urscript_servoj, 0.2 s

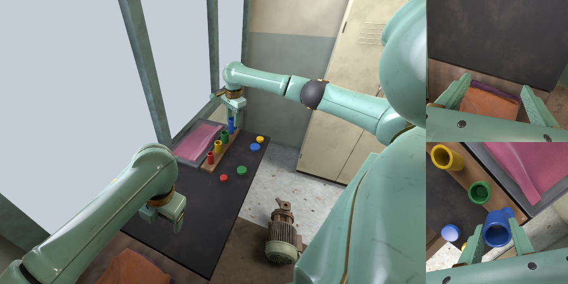R joints 88 29 -67 54 111 -118 -20, 651 -291 872, -1 1 -100, 99 -17 -1, 38. L joints 93 45 -81 123 116 -119 47, 458 182 907, 16 6 -99, -92 -35 -17, 80. Torso joints 244. Base. Camera 168 254 1377, 57 -50 -65, -69 -73 -4
servoj([1.5383, 0.5120, -1.1763, 0.9359, 1.9427, -2.0520, -0.3405]) # right
rq_move(166) # right
servoj([1.6188, 0.7911, -1.4142, 2.1495, 2.0331, -2.0770, 0.8198]) # left
rq_move(69) # left
set_torso([0.244])
set_base([0.000, 0.000, 0.0000])

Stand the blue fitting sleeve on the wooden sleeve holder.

servoj([1.5609, 0.4509, -1.1610, 0.7843, 1.8821, -2.0154, -0.4488]) # right
rq_move(177) # right
set_base([0.000, 0.000, -0.0005])
